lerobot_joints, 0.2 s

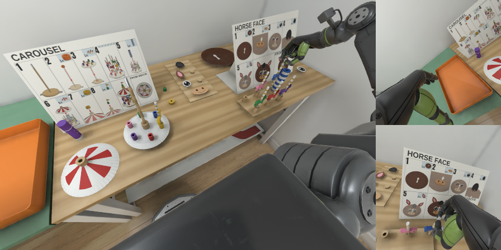R joints 128 102 -105 77 93 -73 5, 372 -648 169, 13 29 -95, 91 -42 -1, 0, tips 17 35 106, 19 54 108, 7 44 68, -10 41 60, -22 40 54. L joints -33 85 83 107 92 -103 12, 329 481 301, -1 0 -100, -100 0 1, 96, tips 15 12 123, 21 -106 124, 4 -106 125, -13 -107 122, -28 -104 102. Torso joints 327. Base. Head -29 54. Camera 83 -35 486, 51 -28 -81, -48 -88 0
{"right_j1.pos": 128.4, "right_j2.pos": 101.6, "right_j3.pos": -104.9, "right_j4.pos": 76.8, "right_j5.pos": 93.1, "right_j6.pos": -73.2, "right_j7.pos": 5.4, "right_grip.pos": 0, "right_thumb_x.pos": 17.0, "right_thumb_y.pos": 35.0, "right_thumb_z.pos": 105.8, "right_index_x.pos": 18.7, "right_index_y.pos": 54.2, "right_index_z.pos": 108.1, "right_middle_x.pos": 6.5, "right_middle_y.pos": 43.8, "right_middle_z.pos": 67.5, "right_ring_x.pos": -9.6, "right_ring_y.pos": 41.0, "right_ring_z.pos": 59.6, "right_little_x.pos": -21.6, "right_little_y.pos": 40.2, "right_little_z.pos": 54.4, "left_j1.pos": -33.4, "left_j2.pos": 84.8, "left_j3.pos": 82.7, "left_j4.pos": 106.9, "left_j5.pos": 91.9, "left_j6.pos": -102.6, "left_j7.pos": 12.2, "left_grip.pos": 100, "left_thumb_x.pos": 15.1, "left_thumb_y.pos": 12.0, "left_thumb_z.pos": 123.1, "left_index_x.pos": 21.1, "left_index_y.pos": -105.6, "left_index_z.pos": 124.2, "left_middle_x.pos": 4.0, "left_middle_y.pos": -106.2, "left_middle_z.pos": 125.3, "left_ring_x.pos": -12.5, "left_ring_y.pos": -106.9, "left_ring_z.pos": 121.5, "left_little_x.pos": -28.1, "left_little_y.pos": -104.4, "left_little_z.pos": 102.2, "t1.pos": 327.3, "forward.pos": 0.0, "left.pos": 0.0, "turn_left.pos": 0.0, "pan.pos": -28.6, "tilt.pos": 54.4}

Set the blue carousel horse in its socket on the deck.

{"right_j1.pos": 128.8, "right_j2.pos": 99.0, "right_j3.pos": -103.6, "right_j4.pos": 74.3, "right_j5.pos": 95.6, "right_j6.pos": -76.0, "right_j7.pos": 1.8, "right_grip.pos": 0, "right_thumb_x.pos": 17.2, "right_thumb_y.pos": 37.1, "right_thumb_z.pos": 104.8, "right_index_x.pos": 18.8, "right_index_y.pos": 51.3, "right_index_z.pos": 106.7, "right_middle_x.pos": 6.5, "right_middle_y.pos": 43.9, "right_middle_z.pos": 67.7, "right_ring_x.pos": -9.7, "right_ring_y.pos": 41.0, "right_ring_z.pos": 59.4, "right_little_x.pos": -21.3, "right_little_y.pos": 40.1, "right_little_z.pos": 54.6, "left_j1.pos": -33.4, "left_j2.pos": 84.8, "left_j3.pos": 82.7, "left_j4.pos": 106.9, "left_j5.pos": 91.9, "left_j6.pos": -102.6, "left_j7.pos": 12.2, "left_grip.pos": 100, "left_thumb_x.pos": 15.1, "left_thumb_y.pos": 12.0, "left_thumb_z.pos": 123.1, "left_index_x.pos": 21.1, "left_index_y.pos": -105.6, "left_index_z.pos": 124.2, "left_middle_x.pos": 4.0, "left_middle_y.pos": -106.2, "left_middle_z.pos": 125.3, "left_ring_x.pos": -12.5, "left_ring_y.pos": -106.9, "left_ring_z.pos": 121.5, "left_little_x.pos": -28.1, "left_little_y.pos": -104.4, "left_little_z.pos": 102.2, "t1.pos": 327.3, "forward.pos": -0.2, "left.pos": 0.0, "turn_left.pos": 0.0, "pan.pos": -28.5, "tilt.pos": 54.4}
